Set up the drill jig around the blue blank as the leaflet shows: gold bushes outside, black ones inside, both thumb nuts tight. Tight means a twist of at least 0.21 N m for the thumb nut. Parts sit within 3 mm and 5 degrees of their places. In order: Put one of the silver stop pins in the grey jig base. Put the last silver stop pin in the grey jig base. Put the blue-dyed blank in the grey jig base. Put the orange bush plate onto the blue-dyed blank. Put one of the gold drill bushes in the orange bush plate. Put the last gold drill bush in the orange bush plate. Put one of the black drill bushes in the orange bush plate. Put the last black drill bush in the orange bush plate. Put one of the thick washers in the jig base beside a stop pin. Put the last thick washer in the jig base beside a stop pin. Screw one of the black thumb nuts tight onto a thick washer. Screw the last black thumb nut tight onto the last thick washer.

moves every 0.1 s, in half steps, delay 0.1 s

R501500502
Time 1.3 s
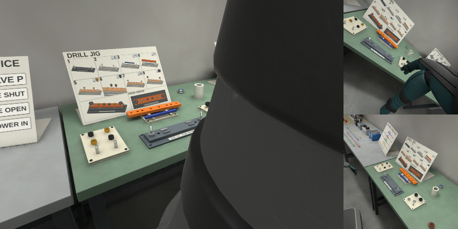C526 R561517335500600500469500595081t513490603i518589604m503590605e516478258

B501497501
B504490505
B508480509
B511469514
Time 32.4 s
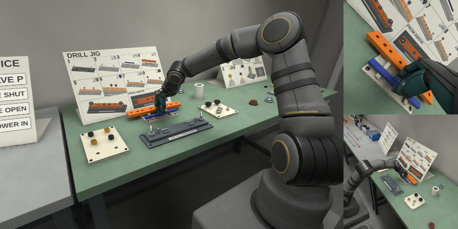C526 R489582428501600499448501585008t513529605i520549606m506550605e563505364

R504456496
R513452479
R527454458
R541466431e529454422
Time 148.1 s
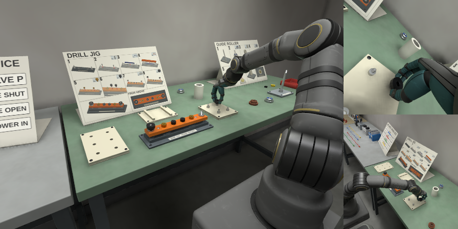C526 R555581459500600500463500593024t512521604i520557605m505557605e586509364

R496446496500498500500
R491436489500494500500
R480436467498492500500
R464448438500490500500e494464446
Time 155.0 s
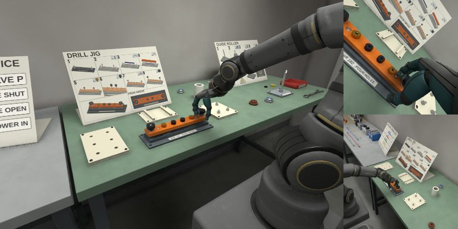C526 R528574406500600501448499585045t513511604i520567605m507570606e585494327

R516500535
R528500534m499501500
R538500530m498498500
R542500521m498496500
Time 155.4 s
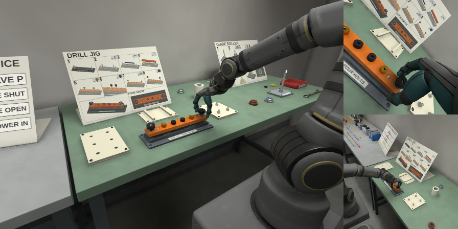C526 R531574412499600500447499585048t513511604i521569605m507574606e586495331

R543500513m498494499
R542500503i498494500
R535500490i497491500m500497499
R525500480i498489500
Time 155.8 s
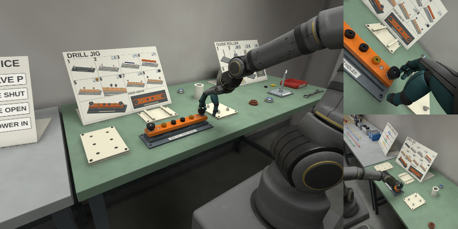C526 R538574413499600501448499585047t513511604i520574605m505568605e590496330

R510500471i499489500
R496502466i500491499
R484502467i501497499
R474500468i501500500
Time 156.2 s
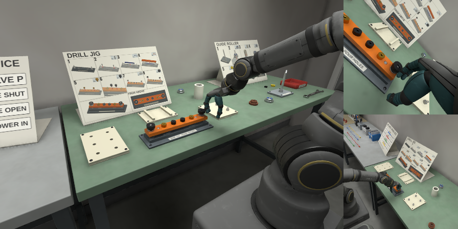C526 R539574408499600501448499585041t513511604i519561604m505568605e593497325

R464500474i501503500
R458500479i501504501
R453504487i501504501e487494515
R456504499m502506502e488496525
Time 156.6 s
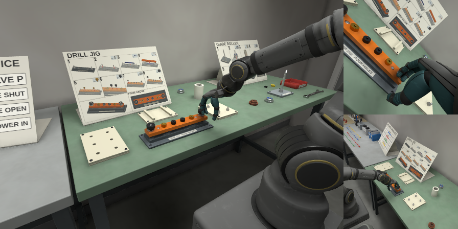C526 R532574403499600501448499585040t513511604i520566606m504561603e590496324

R465504512i500502500m502509502
R476504524m502510502
R490504531m501509502
R502502536m500506501
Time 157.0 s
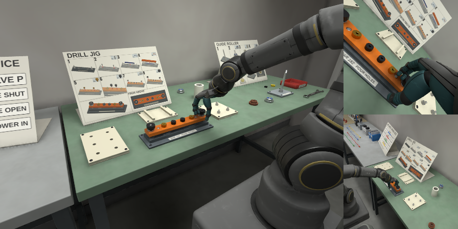C526 R528575406500600501447499585045t513511604i520567605m507570606e587495329

R516500535
R528500536
R538500532m498499500
R544500523m498496500
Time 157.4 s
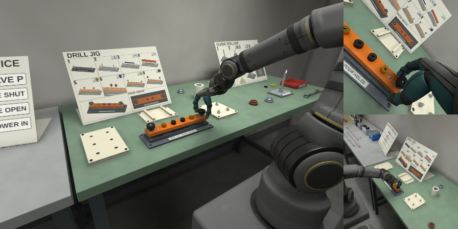C526 R531575412499600500447499585048t513511604i521569605m506574606e588495332

R543500511m498495499
R542500501i498494500m499496499
R535500490i498491500m500497499
R525500480i499489500
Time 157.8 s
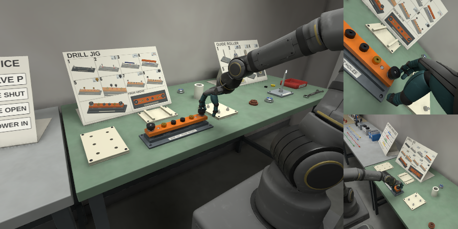C526 R538575413499600501447499585047t513511604i520573605m505569605e593497331

R510500471i499489499
R498500466i500491499
R484500465
R472500466
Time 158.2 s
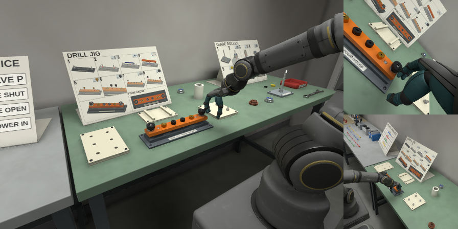C526 R539575408499600501448499585041t513511604i519562604m505568605e595498326

R464502472i501501500
R458502479i501505501
R453502489i501505501
R454504499i500504501m502506502
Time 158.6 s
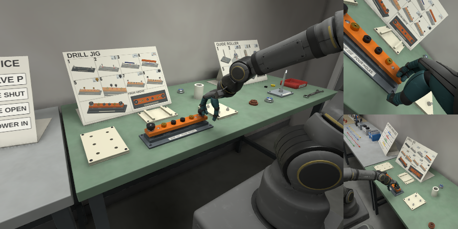C526 R532574404499600501448499585040t513511604i520566605m504561603e592496325

R465504512i500502500m502509502
R478504524m502510503
R492502531m501509502
R502500536m500507501
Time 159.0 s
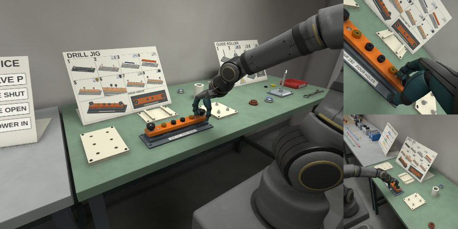C526 R528575406500600501447499585044t513511604i520567605m507569606e587495328

R516500535
R526500534m499502500
R524500524m498498499
R515500513m498496499
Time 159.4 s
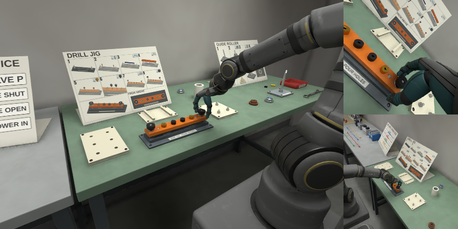C526 R531575411499600500447499585048t513511604i521568605m506574606e587495332

Rm499495499
Ri499498500m499494499
Ri499497500
Rm500494499
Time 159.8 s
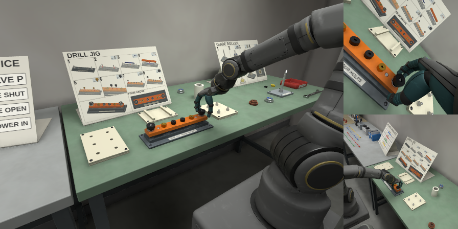C526 R531575412499600501447499585047t513511604i521570605m505571605e587495332

Ri498496500m500493500
R504500502
R516500505i498495500m500493499e502502498
R531500508m500493499
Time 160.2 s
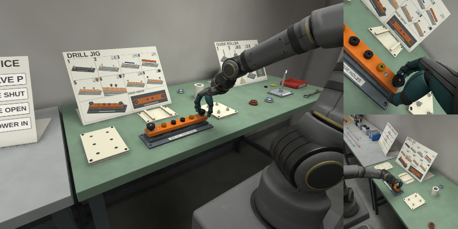C526 R532575413499600501447499585046t513511604i520570605m505570606e587495332

R540500505m501493499
R542500499i498492499
R535500488i499489499m500501500
R523500478i500489499m500504500
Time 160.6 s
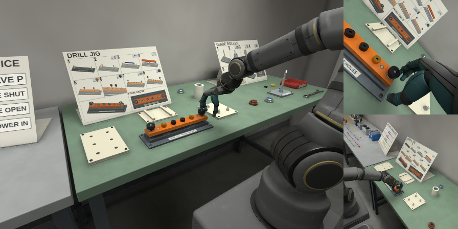C526 R538575413499600501448499585043t513511604i519570605m506563605e591497330

R510500471i500491499
R498500468i501497500
R484500467i501500501
R474500470i501504501
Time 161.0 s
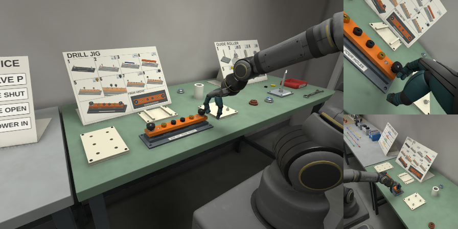C526 R539575408499600501448499585041t513511604i519562605m505567605e594497326

R464500474i501505500
R460502479498500500500i501505500
R455502487m501503501e481494511
R456504499m502506502e477492520
